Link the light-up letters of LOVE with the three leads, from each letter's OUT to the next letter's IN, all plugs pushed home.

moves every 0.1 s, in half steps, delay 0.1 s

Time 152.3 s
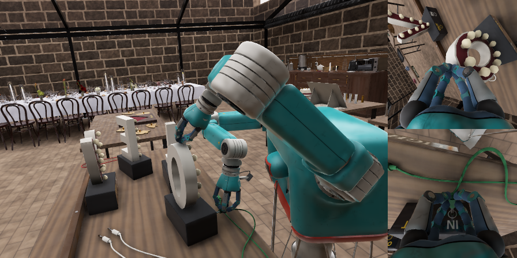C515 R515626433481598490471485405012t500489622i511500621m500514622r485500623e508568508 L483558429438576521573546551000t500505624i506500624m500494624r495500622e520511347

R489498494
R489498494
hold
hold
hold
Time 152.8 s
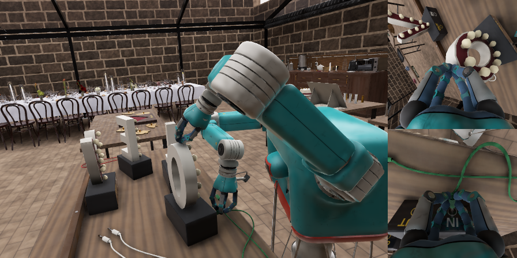C515 R512626432481598490472485405012t500489622i511500621m500514622r485500623e508568508 L483558429438576521573546551000t500505624i506500624m500494624r495500622e520511347

hold
hold
R497498500
hold
hold
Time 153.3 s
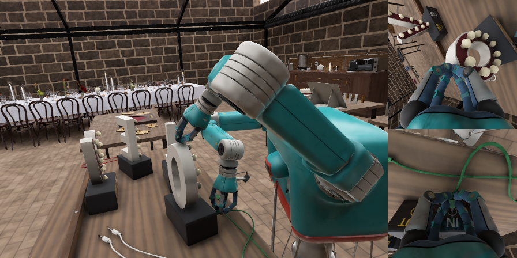C515 R512626432481598490472485405012t500489622i511500621m500514623r485500623e508568508 L483558429438576521573546551000t500505624i506500624m500494624r495500622e520511347

Rt500511494i484500491m500481489r519500489
Rt500512493i482500489m500479488r521500487
Rt500514492i480500487m500477486r523500485
R497498500
R495498497
R493498495
R495496497
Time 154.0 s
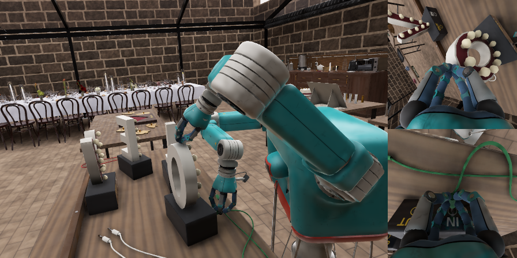C515 R511626431481598490472485405012t500489621i511500621m500514623r486500623e508568507 L483558429438576521573546551000t500505624i506500624m500494624r495500622e520511347

R493498495
R490500495
R490500495
R492502497
R494500500
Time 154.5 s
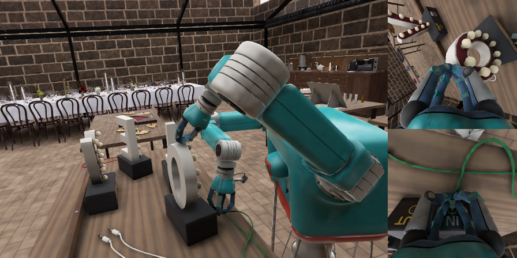C515 R510626430481598490471485405012t500489621i511500621m500514623r486500623e508568507 L483558429438576521573546551000t500505624i506500624m500494624r495500622e520511347

hold
R497496500
hold
hold
Rt500513492r523500486
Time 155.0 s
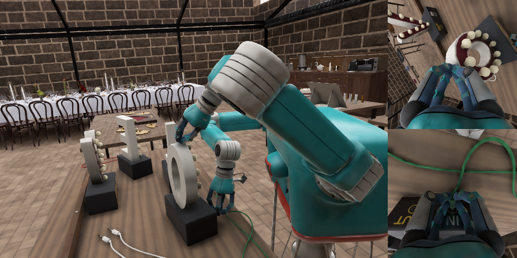C515 R510626430481598490472485405012t500489621i511500621m500514623r486500623e508568507 L483558429438576521573546551000t500505624i506500624m500494624r495500622e520511347

Rt500507495i488500492m500484490r516500490
Rt500496499i501500498m500498497r502500497
Rt500489501i511500501m500508500r492500500
Rt500488502i513500502m500509501r491500501
R499498498t500489503i513500503m500510502r490500502
Rt500495501i506500501m500505501r495500501
Rt500499500
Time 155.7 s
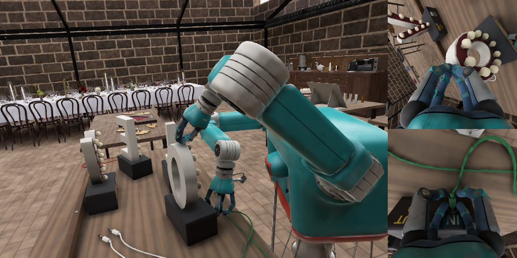C515 R509626430481598490472485405031t500478623i522500623m500522623r478500623e508568507 L483558429438576521573546551000t500505624i506500624m500494624r495500622e520511347

hold
Rt500501500r501500500
hold
hold
hold
R500496500
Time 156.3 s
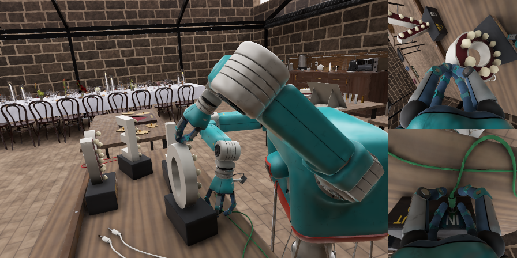C515 R509626430481598490472485405033t500477623i524500623m500524623r477500623e508568507 L483558429438576521573546551000t500505624i506500624m500494624r495500622e520511347

R501492502
R505488503
R510486505
R515490508502500499500
R519498510503502495500
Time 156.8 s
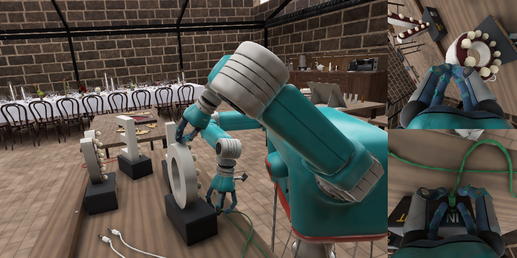C515 R511624431481598490472485405033t500477623i524500623m500524623r477500623e508567507 L483558429438576521573546551000t500505624i506500624m500494624r495500622e520511347

R515506508505502490500
R510510505504500489500
R504510502503500492500
R500508500503500495500
hold
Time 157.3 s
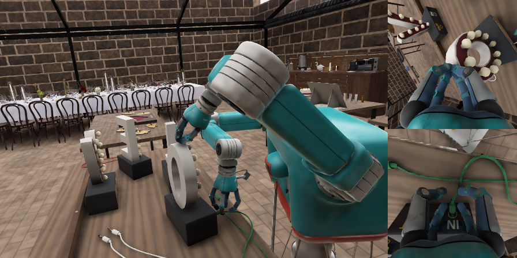C515 R514626433488599493470490405033t500477623i524500623m500524623r477500623e508569507 L483558429438576521573546551000t500505624i506500624m500494624r495500622e520511347

hold
hold
R500502500
R502506499
hold
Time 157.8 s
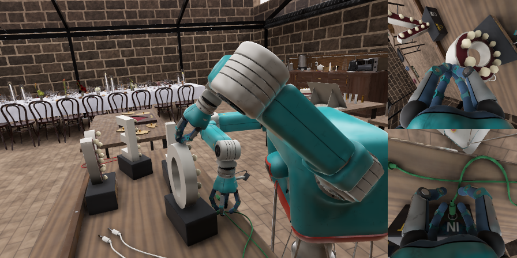C515 R514627433489599494470491405033t500477623i524500623m500524623r477500623e508569507 L483558429438576521573546551000t500505624i506500624m500494624r495500622e520511347

hold
hold
Rm500488500r512500500
hold
Rm500488500r512500500
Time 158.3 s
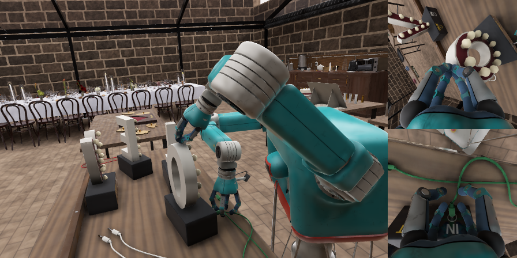C515 R514627432489599494470491405032t500477623i524500623m500523623r478500623e508570507 L483558429438576521573546551000t500505624i506500624m500494624r495500622e520511347

hold
Rr505500499
Rm500497499r506500498
Rm500495499r508500497
Rm500492498r510500496
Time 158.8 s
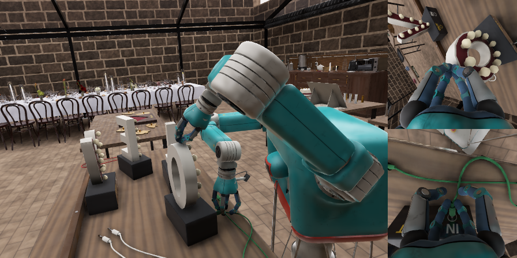C515 R514627432489599494470491405022t500477623i524500623m500513624r488500624e508570507 L483558429438576521573546551000t500505624i506500624m500494624r495500622e520511347

Rm500490497r511500495
Rm500489495r512500493
Rm500488494r512500492
Rm500488493
Rm500488492r512500492
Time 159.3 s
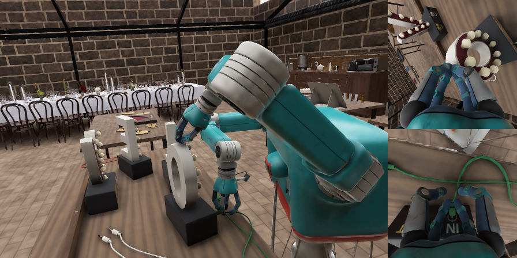C515 R514627432489599494470491405021t500477623i524500623m500511624r489500624e508570507 L483558429438576521573546551000t500505624i506500624m500494624r495500622e520511347

hold
hold
hold
R499498498
R495496497
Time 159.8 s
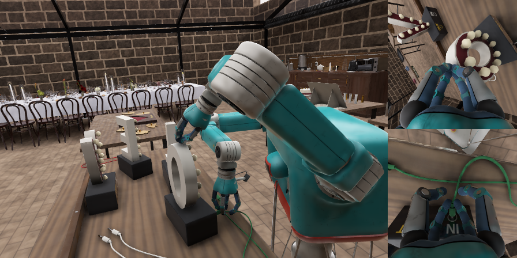C515 R514627432489599494470491405020t500477623i524500623m500510623r490500622e508570507 L483558429438576521573546551000t500505624i506500624m500494624r495500622e520511347

R492496494
R488496492500500500500
R486496493
R483494493m500500501r500500502
R481496493m500501502r499500503
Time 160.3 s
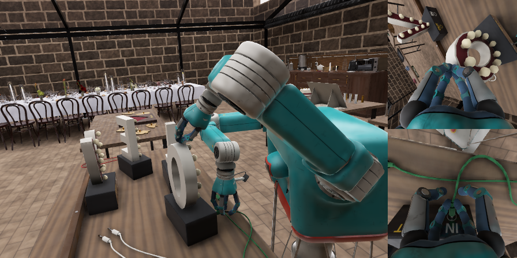C515 R513627432490599495470492405019t500477623i524500623m500510622r490500622e508570506 L483558429438576520573546551000t500504624i506500624m500494624r495500622e520511347

R478498493m500502503r500500503
R478498490r497500504
R482498489r497500502
R488496489r496500501
R491494492
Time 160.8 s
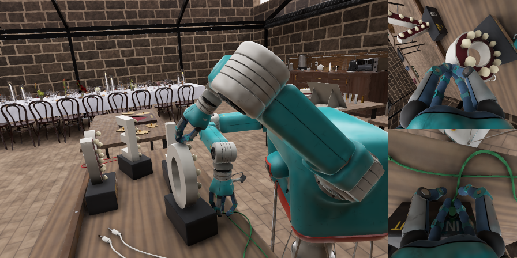C515 R511627431490599495470492405020t500477623i524500623m500510625r490500625e508570505 L483558429438576520573546551000t500504624i506500624m500494624r495500622e520511347

hold
R490496495
R490496495
hold
hold
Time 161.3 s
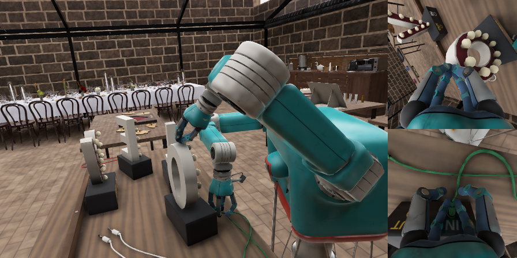C515 R510627430490599495470492405021t500477623i524500623m500511625r490500625e508570505 L483558429438576520573546551000t500504624i506500624m500494624r495500622e520511347

R497494500t500498500i501500501m500517498r483500498 L499500498t500484489i476500483m500524483r522500485
R503488503500500500500m500519497r480500497 L499482498t500492494i487500491m500513491r511500493
R507468505i501500500m500521496r479500496 L502462499t500502498i499500497m500500497r499500499
R511450506500502500500m500514497r488500498e500466506 L503452495499500498500t500505499i504500499m500495499r495500500
R515454514500514500500m500502500r499500501 L497462481495506494500e513496484
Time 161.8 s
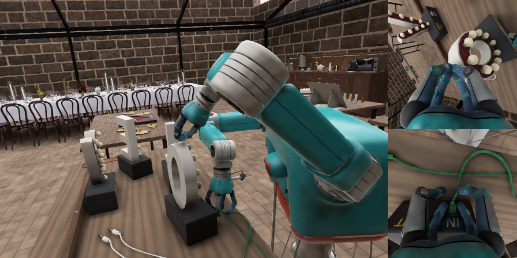C515 R511624431490599495470492405037t500475623i525500623m500525622r474500622e508568505 L483555429439577520573545551000t500506623i507500624m500493624r494500623e521510347

R515466524500530500500m500496502r504500502 L490474467490510485500t500503500
R514480535500548500500 L484482453484512472500
R511492546500562500500 L483488449475514461500
R506498547500566500500 L483490449469516455500
R504498547501568502500 L482490452466516455500
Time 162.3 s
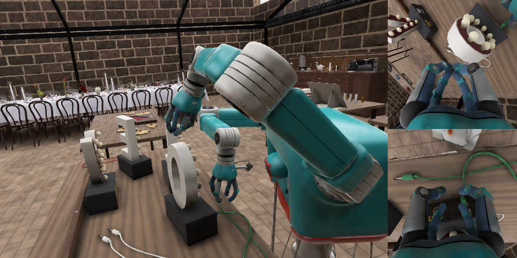C515 R514617439489599498440492421038t500475623i525500623m500527623r474500623e508562511 L480549419457589514586535539008t500511623i510500623m500489623r490500623e521511343

R501498547503568500500 L484492453469514461500
R498502547502566499500 L486492454473514468500
R497506545500566500500 L488494458479514479500
R497508542500568500500 L490494467485512486500
R497512542501568502500 L496494480
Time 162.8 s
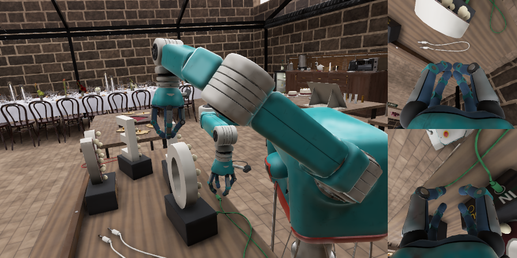C515 R514618452490599505404492472037t500475623i525500623m500526623r474500623e510563520 L476547406490599493598511519008t500511623i510500623m500489623r489500623e516515350

R496516541501566502500
R496516538500562500500
R496514532500558500500 L501498502500500500500
R498512525500546500500
R499508517501532502500
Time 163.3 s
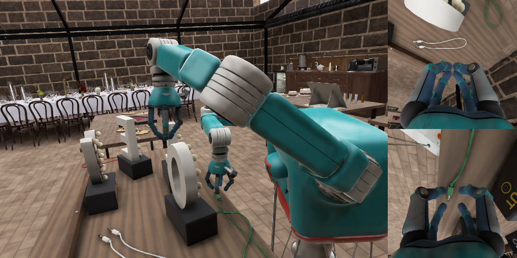C515 R512623464495599511407492536037t500475623i525500623m500526623r474500623e513566530 L476547404493599490598508516008t500511623i510500623m500489623r489500623e516515350

R499502508500516500500
R500498503500504500500
hold
hold
hold
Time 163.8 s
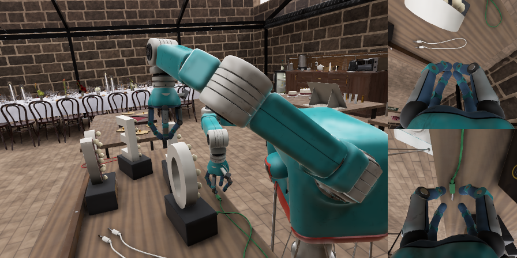C515 R512624465496599511411492545037t500475623i525500623m500526623r474500623e513567531 L476547404493599490598508517008t500511623i510500623m500489623r489500623e516515350

hold
R504496499
hold
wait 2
R503516497
R505534496
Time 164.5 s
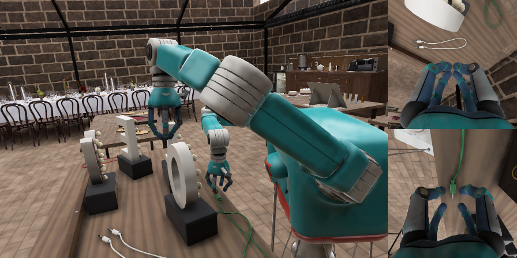C515 R512623465496599511411492545037t500475623i525500623m500526623r474500623e513566531 L476547404493599490598508517008t500511623i510500623m500489623r489500623e516515350

R505538496500498500500
R506534498e499516496
R504530499
R502524499
R503514500
